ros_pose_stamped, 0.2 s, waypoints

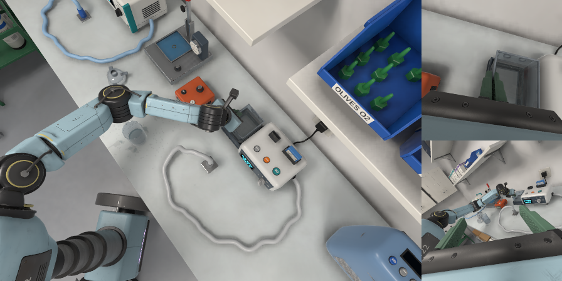R 420 -55 337, -3 100 -7, 96 0 -29, 110. L 553 579 76, 46 46 -76, 71 -70 1, 3. Camera 469 190 939, 0 30 -95, 99 12 4
right_pose: {position: {x: 0.4196, y: -0.0552, z: 0.3369}, orientation: {x: -0.583, y: -0.442, z: -0.398, w: 0.554}}
right_gripper: {position: 0.1100}
left_pose: {position: {x: 0.5528, y: 0.5794, z: 0.0761}, orientation: {x: -0.864, y: -0.364, z: -0.322, w: 0.129}}
left_gripper: {position: 0.0028}

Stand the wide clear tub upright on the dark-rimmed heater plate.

right_pose: {position: {x: 0.4198, y: -0.0552, z: 0.3369}, orientation: {x: -0.583, y: -0.442, z: -0.398, w: 0.554}}
left_pose: {position: {x: 0.5528, y: 0.5794, z: 0.0741}, orientation: {x: -0.865, y: -0.364, z: -0.322, w: 0.129}}
left_gripper: {position: 0.0258}
